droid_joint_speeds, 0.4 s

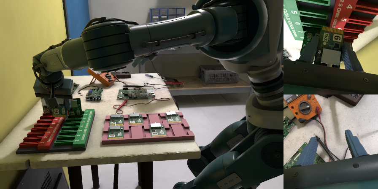R joints 59 54 -69 118 -150 79 74, 532 -242 842, 68 -12 -72, -19 -98 -2, 58. L joints 82 60 -96 84 107 -48 -48, 563 298 803, 34 -43 -84, 87 49 10, 49. Torso joints 300. Base. Camera -43 876 1116, 42 -84 -33, -90 -44 -2

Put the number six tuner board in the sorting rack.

[0.00, 0.00, 0.00, 0.00, 0.00, 0.00, 0.00, 0.47, -0.32, -0.27, 0.32, -0.80, 0.76, 0.01, -0.98, 0.65, -0.001, 0.000, 0.000, 0.000]
